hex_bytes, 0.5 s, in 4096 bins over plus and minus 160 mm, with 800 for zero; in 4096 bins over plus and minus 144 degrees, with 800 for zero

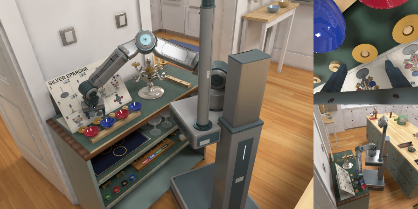R -382 766 1078, -9 93 37, -97 0 -25, 72. Base. Camera 839, -4 55 83, 100 7 0

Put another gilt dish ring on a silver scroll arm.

8B58069BB800800800584800800800
